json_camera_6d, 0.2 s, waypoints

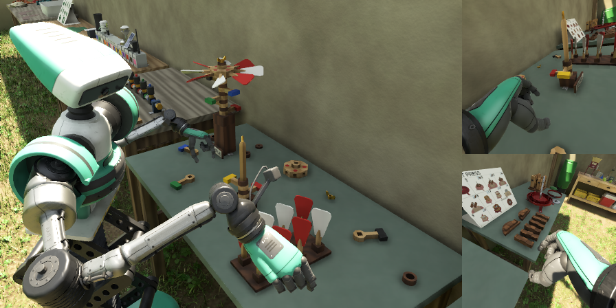R 129 238 774, 36 67 65, 60 37 -71, 32, tips 15 14 124, 16 79 126, 6 43 74, -10 40 66, -21 39 60. L -105 13 1594, 26 97 1, -93 25 25, 37, tips 15 -11 124, 15 -82 125, 6 -44 74, -10 -40 65, -22 -39 59. Base. Camera 1629, -3 -88 -48
{"right": {"position": [0.129, 0.238, 0.774], "rotation": [0.712, -0.646, 0.274, 0.605, 0.367, -0.707], "gripper": 0.032, "thumb": [0.015, 0.014, 0.124], "index": [0.016, 0.079, 0.126], "middle": [0.006, 0.043, 0.074], "ring": [-0.010, 0.040, 0.066], "little": [-0.021, 0.039, 0.060]}, "left": {"position": [-0.105, 0.013, 1.594], "rotation": [-0.243, 0.074, -0.967, -0.935, 0.249, 0.254], "gripper": 0.037, "thumb": [0.015, -0.011, 0.124], "index": [0.015, -0.082, 0.125], "middle": [0.006, -0.044, 0.074], "ring": [-0.010, -0.040, 0.065], "little": [-0.022, -0.039, 0.059]}, "base": [0.000, 0.000, 0.000]}

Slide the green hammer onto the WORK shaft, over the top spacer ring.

{"right": {"position": [0.129, 0.238, 0.774], "rotation": [0.713, -0.645, 0.275, 0.604, 0.367, -0.707], "gripper": 0.032, "thumb": [0.015, 0.014, 0.124], "index": [0.016, 0.080, 0.126], "middle": [0.006, 0.044, 0.073], "ring": [-0.010, 0.040, 0.066], "little": [-0.021, 0.039, 0.060]}, "left": {"position": [-0.156, 0.023, 1.626], "rotation": [-0.174, -0.026, -0.984, -0.969, 0.184, 0.166], "gripper": 0.037, "thumb": [0.015, -0.012, 0.124], "index": [0.015, -0.082, 0.125], "middle": [0.006, -0.044, 0.074], "ring": [-0.010, -0.040, 0.066], "little": [-0.021, -0.039, 0.060]}, "base": [0.000, 0.000, 0.000]}
